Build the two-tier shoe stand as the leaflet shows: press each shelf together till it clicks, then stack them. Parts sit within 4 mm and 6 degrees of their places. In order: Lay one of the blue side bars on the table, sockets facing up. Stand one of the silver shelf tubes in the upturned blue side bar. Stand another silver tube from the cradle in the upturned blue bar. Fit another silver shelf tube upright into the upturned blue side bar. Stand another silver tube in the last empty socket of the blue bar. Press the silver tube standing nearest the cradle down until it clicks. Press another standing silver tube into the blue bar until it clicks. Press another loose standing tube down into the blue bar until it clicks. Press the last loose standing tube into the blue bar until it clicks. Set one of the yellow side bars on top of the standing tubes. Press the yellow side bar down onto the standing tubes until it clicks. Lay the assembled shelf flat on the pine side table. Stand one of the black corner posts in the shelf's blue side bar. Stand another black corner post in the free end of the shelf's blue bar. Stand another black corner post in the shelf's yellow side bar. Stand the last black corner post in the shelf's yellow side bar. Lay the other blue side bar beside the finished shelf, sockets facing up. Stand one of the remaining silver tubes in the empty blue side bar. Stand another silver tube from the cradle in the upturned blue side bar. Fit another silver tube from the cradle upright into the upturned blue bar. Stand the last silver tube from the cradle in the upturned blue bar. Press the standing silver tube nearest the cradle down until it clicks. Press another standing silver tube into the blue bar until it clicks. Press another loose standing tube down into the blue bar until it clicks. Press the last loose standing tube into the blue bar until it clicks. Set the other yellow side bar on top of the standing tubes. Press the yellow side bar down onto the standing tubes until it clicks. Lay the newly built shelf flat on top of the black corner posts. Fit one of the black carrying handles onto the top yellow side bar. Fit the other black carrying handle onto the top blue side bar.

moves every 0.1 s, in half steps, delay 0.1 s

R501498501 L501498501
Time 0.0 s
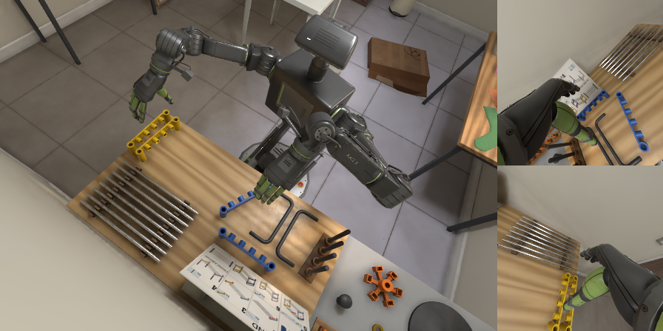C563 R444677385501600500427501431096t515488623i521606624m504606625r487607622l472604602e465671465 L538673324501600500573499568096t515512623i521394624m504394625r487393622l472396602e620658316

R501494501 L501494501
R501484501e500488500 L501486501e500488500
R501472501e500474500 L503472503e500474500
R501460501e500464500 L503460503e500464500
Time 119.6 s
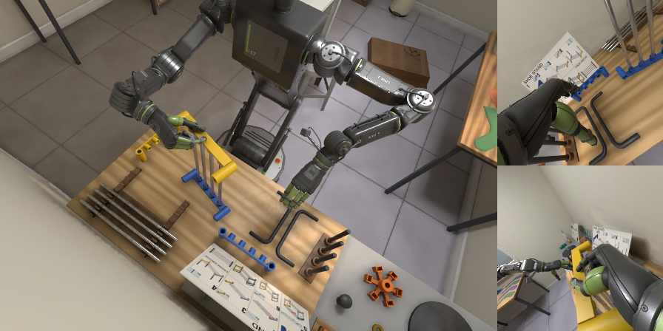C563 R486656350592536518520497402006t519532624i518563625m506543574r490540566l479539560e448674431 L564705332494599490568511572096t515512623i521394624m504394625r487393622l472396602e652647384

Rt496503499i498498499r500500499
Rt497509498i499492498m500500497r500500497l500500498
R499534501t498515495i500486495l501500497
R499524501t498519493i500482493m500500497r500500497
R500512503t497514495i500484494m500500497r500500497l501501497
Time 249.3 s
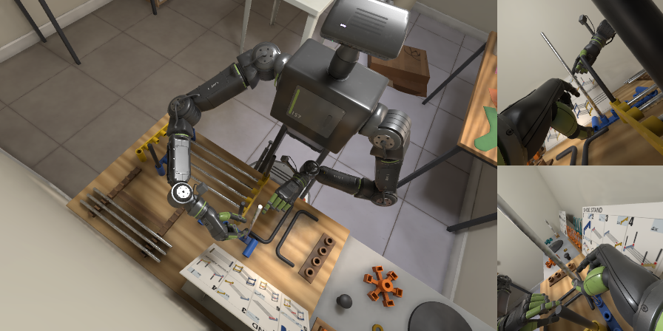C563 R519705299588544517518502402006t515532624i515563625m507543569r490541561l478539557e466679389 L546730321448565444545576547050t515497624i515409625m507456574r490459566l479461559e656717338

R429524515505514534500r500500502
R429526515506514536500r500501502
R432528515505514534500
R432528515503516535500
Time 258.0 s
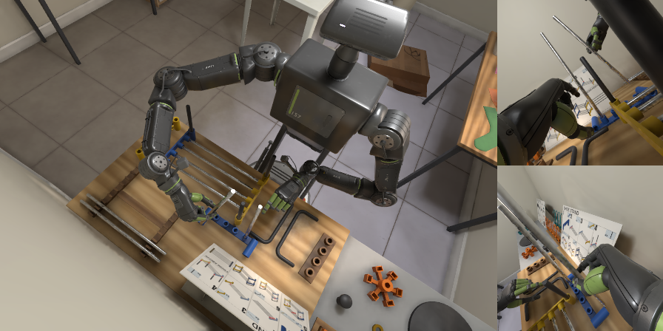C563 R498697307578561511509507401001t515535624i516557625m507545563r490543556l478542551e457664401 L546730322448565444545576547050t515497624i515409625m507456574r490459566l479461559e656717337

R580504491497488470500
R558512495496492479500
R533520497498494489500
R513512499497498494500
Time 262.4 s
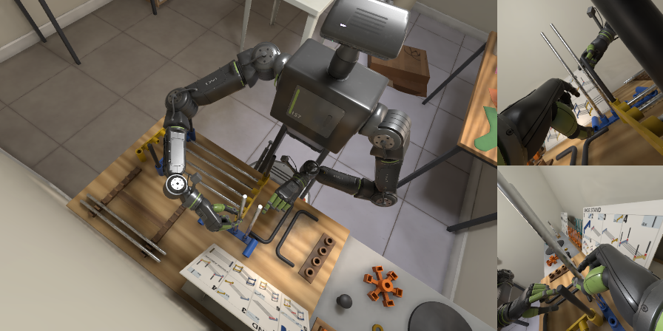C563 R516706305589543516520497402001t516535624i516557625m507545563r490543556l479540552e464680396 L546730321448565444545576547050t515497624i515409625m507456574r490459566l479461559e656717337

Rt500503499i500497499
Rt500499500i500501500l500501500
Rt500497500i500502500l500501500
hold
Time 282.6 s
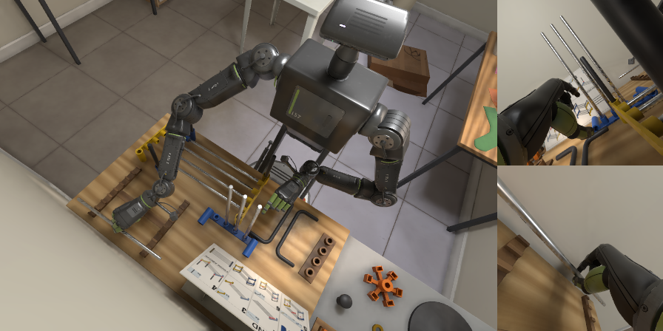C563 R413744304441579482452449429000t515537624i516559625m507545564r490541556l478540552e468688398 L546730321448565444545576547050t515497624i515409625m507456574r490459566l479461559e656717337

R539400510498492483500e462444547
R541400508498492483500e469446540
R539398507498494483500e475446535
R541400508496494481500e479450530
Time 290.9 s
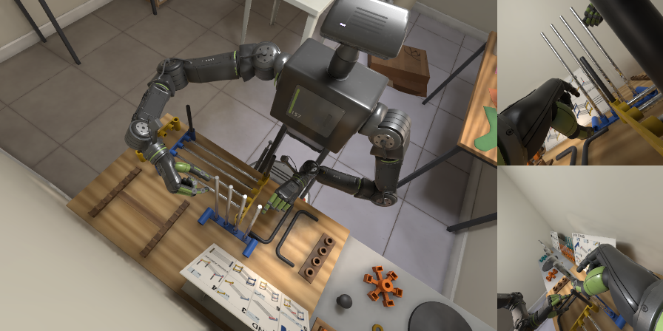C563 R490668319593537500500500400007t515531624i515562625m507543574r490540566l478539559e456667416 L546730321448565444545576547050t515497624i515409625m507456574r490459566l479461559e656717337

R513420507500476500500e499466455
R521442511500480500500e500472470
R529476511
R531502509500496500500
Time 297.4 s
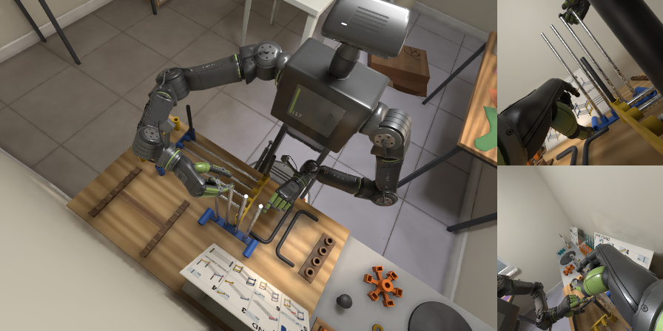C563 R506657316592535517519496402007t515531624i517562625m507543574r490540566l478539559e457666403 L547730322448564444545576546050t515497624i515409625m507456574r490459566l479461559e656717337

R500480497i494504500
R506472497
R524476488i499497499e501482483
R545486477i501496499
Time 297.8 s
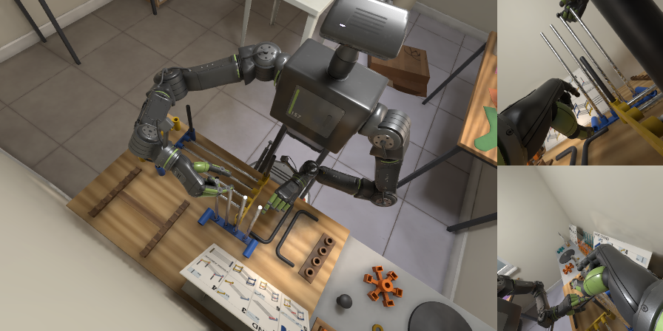C563 R505654315591537518520500402009t515531624i514567626m507543574r490540566l478539559e457663402 L546730321448565444545576547050t515497624i515409625m507456574r490459566l479461559e656717337

R549498470
R542510472
R525516482
R509516497
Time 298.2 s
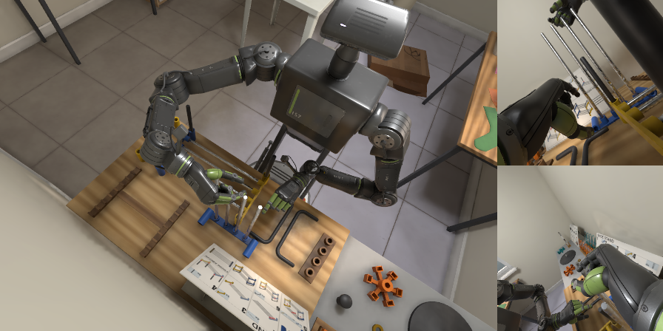C563 R514654309591537519520500402007t515531624i515563625m507543574r490540566l478539559e458662395 L546730321448565444545576547050t515497624i515409625m507456574r490459566l479461559e656717337

R501514504
R501514504
R501514501
R501518501
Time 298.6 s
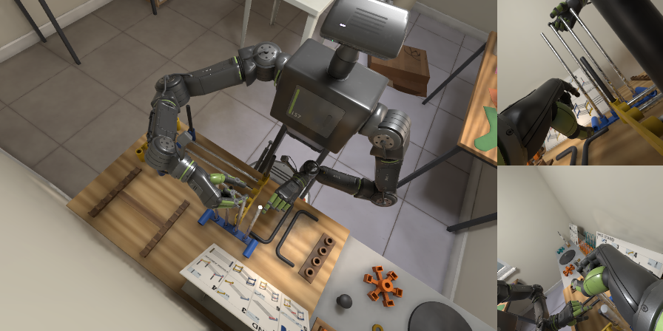C563 R515657309591537518520500402007t515531624i516563625m507543574r490540566l478539559e459664395 L546730322448565444545576547050t515497624i515409625m507456574r490459566l479461559e656717337

R500524503
R500528503i498501501
R500526503
hold
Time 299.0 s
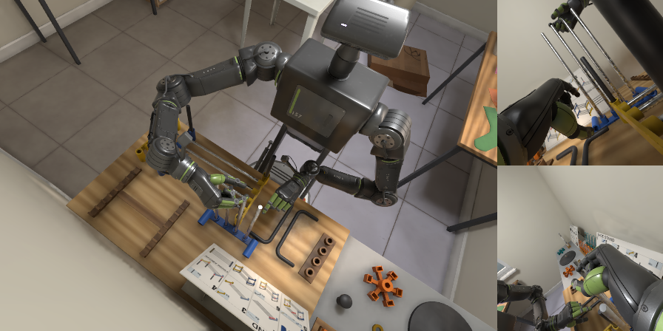C563 R515658309592536518520498402007t515531624i518562625m507543574r490540566l478539559e459666396 L547730322448565444545576547050t515497624i515409625m507456574r490459566l479461559e656717337

Ri497502500
hold
Ri496502500
R499526501
R500530503
R500532503i496501500
R500534503i495501500
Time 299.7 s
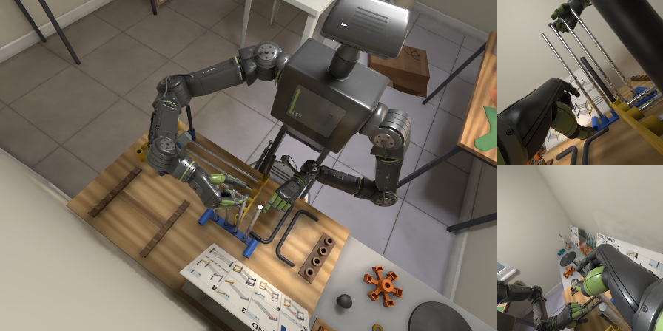C563 R515658309592536517520497402007t515531624i517563626m507543574r490540566l478539559e459666396 L547730322448565444545576547050t515497624i515409625m507456574r490459566l479461559e656717337

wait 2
Ri494501500
hold
Ri494501499
Ri494501499
hold
R497520500
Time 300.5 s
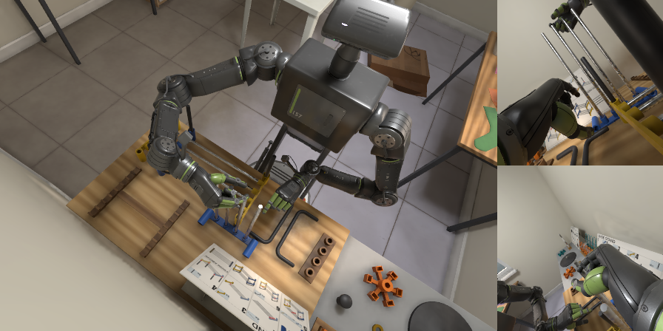C563 R516658309592536517520496402007t515531624i515563625m507543574r490540566l478539559e459666396 L547730322448564444545576547050t515497624i515409625m507456574r490459566l479461559e656717337

R499496499i494501500
R499480499e496474496
R500470500
R516472493i498499500
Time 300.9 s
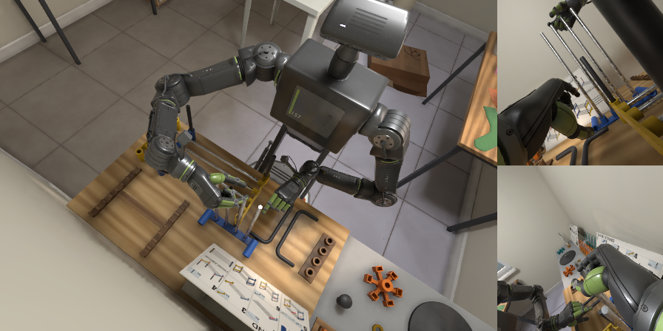C563 R515655309591537518520500402008t515531624i515564626m507543574r490540566l478539559e459664395 L546730321448565444545576547050t515497624i515409625m507456574r490459566l479461559e656717337

R539484480i500498500
R549496473
R545506472
R530514483
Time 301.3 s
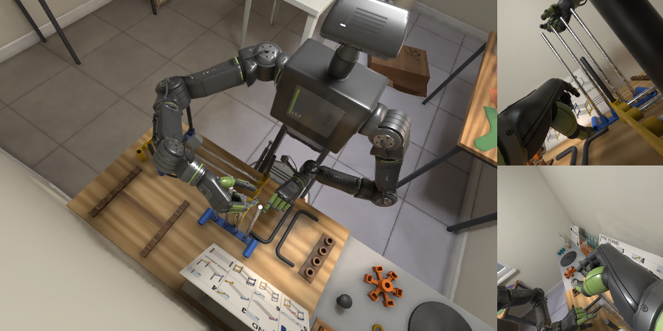C563 R522653304591537519520500402007t515531624i515563626m507543574r490540566l478539559e460662390 L546730322448565444545576547050t515497624i515409625m507456574r490459566l479461559e656717337

R511518495
R503516503
R501512504
R500512503
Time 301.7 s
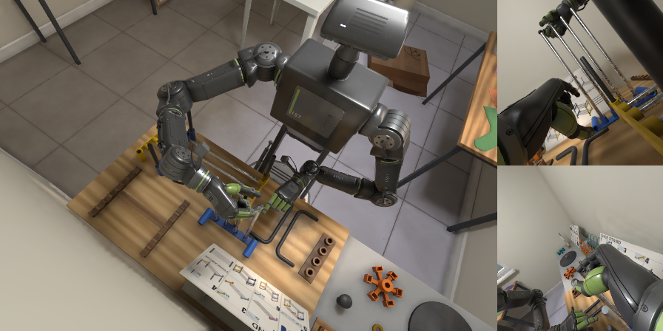C563 R525657303591537519520500402007t515531624i515562626m507543574r490540566l478539559e462664388 L546730321448565444545576547050t515497624i515409625m507456574r490459566l479461559e656717337

R500518503
R500524503
R500528503
R498528504
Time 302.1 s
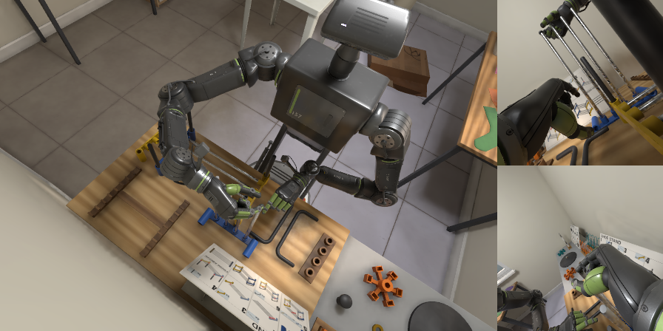C563 R525658303591536518520498402007t515531624i517562626m507543574r490540566l478539559e462665388 L547730322448565444545576547050t515497624i515409625m507456574r490459566l479461559e656717337

Ri498502500
hold
Ri497501499
Ri496501499
hold
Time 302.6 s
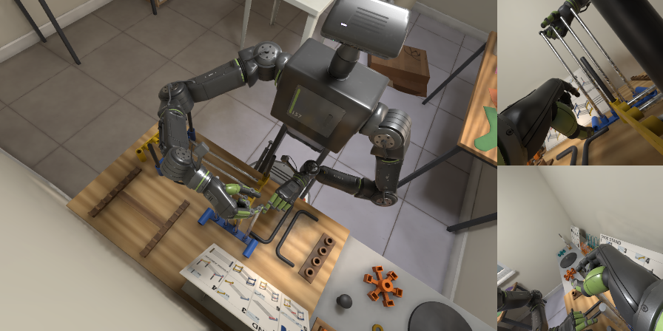C563 R525658303592536517520497402007t515531624i517563625m507543574r490540566l478539559e462666389 L546730322448565444545576547050t515497624i515409625m507456574r490459566l479461559e656717337

R500526503i496500500
R500530503
R499532501
R499536501i496499501
hold
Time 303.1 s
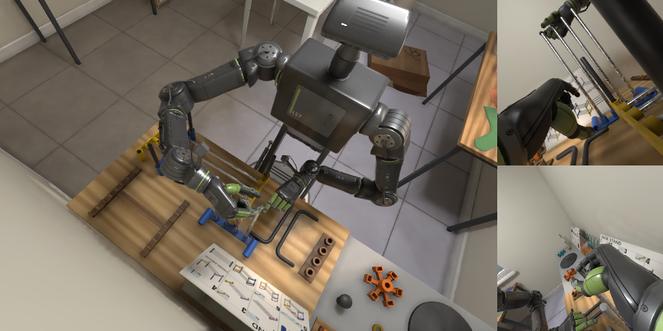C563 R525658303592536517519497402008t515531624i517563625m507543574r490540566l478539559e462666389 L547730322448565444545576547050t515497624i515409625m507456574r490459566l479461559e656717337

Ri495499500
hold
hold
R499512501i495500500e496484501
R500488500i494501500
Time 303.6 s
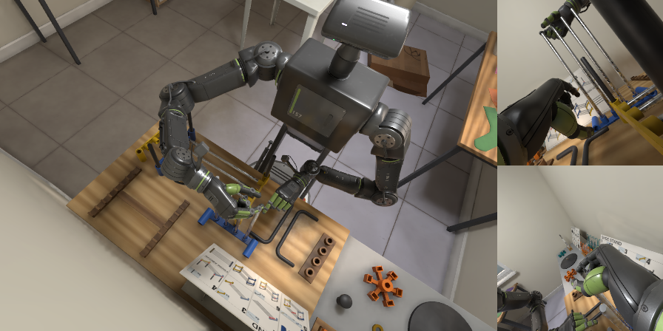C563 R525658303592536517519496402007t515531624i516562626m507543574r490540566l478539559e462667389 L547730322448564444545576547050t515497624i515409625m507456574r490459566l479461559e656717337

R499476499
R497470500
R487470501i499499499
R477472499i500499499
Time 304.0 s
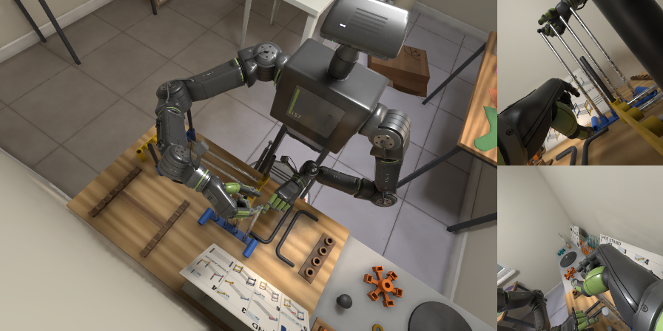C563 R524654302591537519520500402008t515531624i515563626m507543574r490540566l478539559e461662388 L546730321448565444545576547050t515497624i515409625m507456574r490459566l479461559e656717337

R472476496
R473480495
R484488498
hold
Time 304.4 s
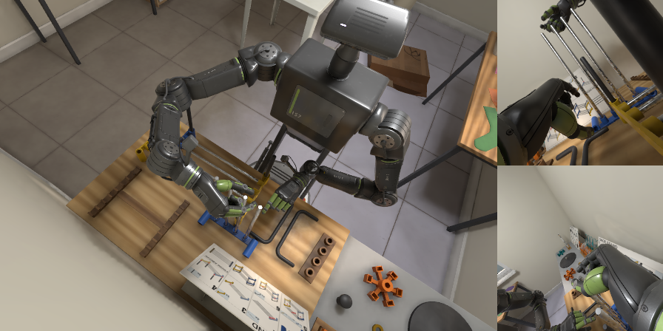C563 R519649301591537518520500402007t515531624i515562625m507543574r490540566l478539559e461659387 L546730322448565444545576547050t515497624i515409625m507456574r490459566l479461559e656717337

hold
hold
hold
R501482501 L520498489
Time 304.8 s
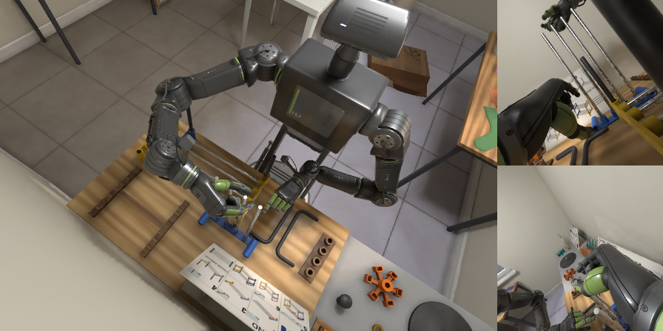C563 R518649301591537519520500402007t515531624i515562625m507543574r490540566l478539559e461659387 L546730321448565444545576547050t515497624i515409625m507456574r490459566l479461559e656717337

R501468501 L539498474
R504462502 L558500462
R504468502 L568500458
R504480502 L558498465
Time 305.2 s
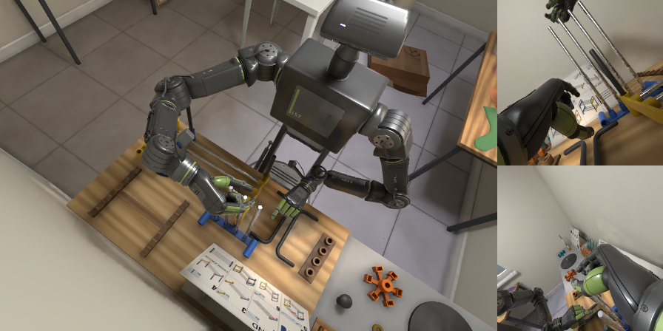C563 R518643301591537519520500402007t515531624i515562625m507543574r490540566l478539559e461656386 L555730315448565444545576547050t515497624i515409625m507456574r490459566l479461559e663712334

R501492501 L542496474
L522498488
hold
hold
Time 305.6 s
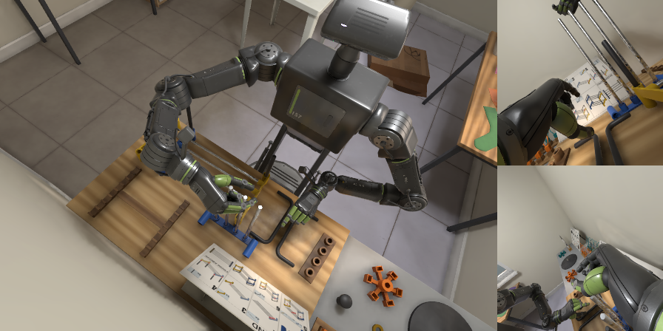C563 R518641301591537519520500402007t515531624i515562625m507543574r490540566l478539559e462655385 L563730310448565444545576547050t515497624i515409625m507456574r490459566l479461559e672703330

hold
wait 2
R500498503
R498498504 L500500503
hold
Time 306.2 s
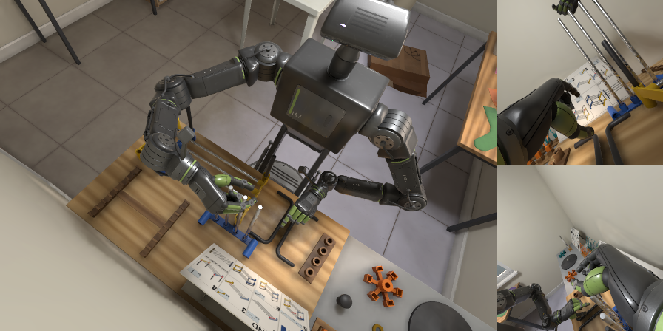C563 R518641301591537519520500402007t515531624i515562625m507543574r490540566l478539559e462655385 L563730310448565444545576547050t515497624i515409625m507456574r490459566l479461559e672704330

hold
hold
B497499500
B489494500
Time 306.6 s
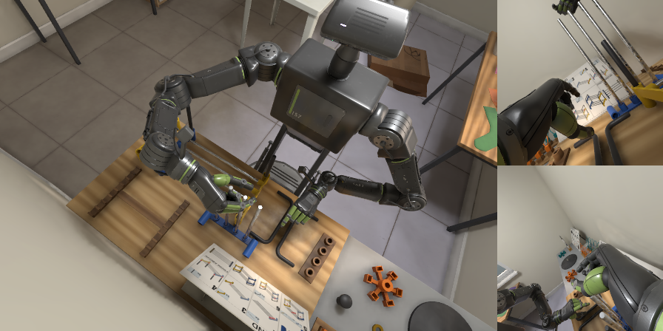C563 R518641301591537519520500402007t515531624i515562625m507543574r490540566l478539559e462655385 L563730311448565444545576547050t515497624i515409625m507456574r490459566l479461559e672704330

B478487500
B467480500
B458474500
B451470500
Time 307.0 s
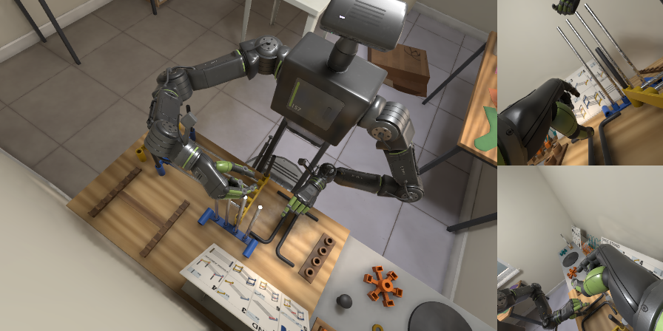C563 R519641313591537519520501402007t515531624i515562625m507543574r490540566l478539559e462655396 L564731323448565444545576547050t515497624i515409625m507456574r490459566l479461559e672704340

B448468500
B447468500
B449470500
B454472500
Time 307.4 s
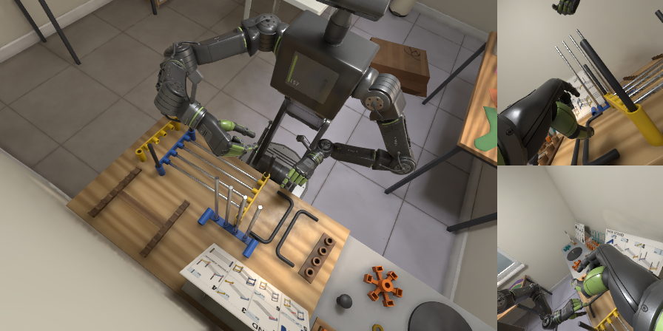C563 R520641341591537519520500402007t515531624i515562625m507543574r490540566l478539559e463655421 L564730350448565444545576547050t515497624i515409625m507456574r490459566l479461559e673704366

B461476500
B470482500
B480488500
B491495500
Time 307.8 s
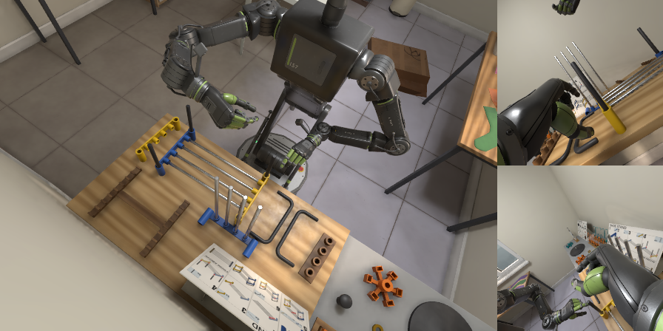C563 R520641361591537518520500402007t515531624i515562625m507543574r490540566l478539559e464655442 L565730369448564444545577546050t515497624i515409625m507456574r490459566l479461559e674704386

hold
hold
hold
hold
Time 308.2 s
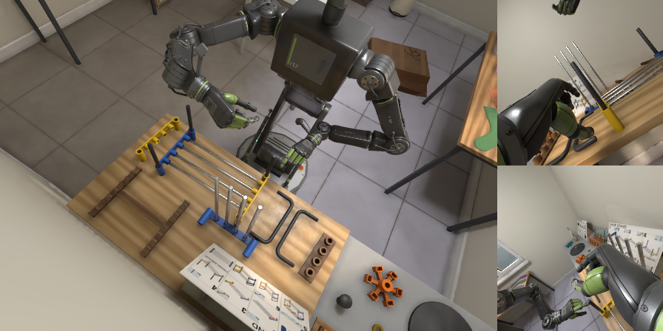C563 R521641359591537519520501402007t515531624i515562625m507543574r490540566l478539559e464655444 L565731369448565444545576547050t515497624i515409625m507456574r490459566l479461559e674704389

hold
hold
hold
hold
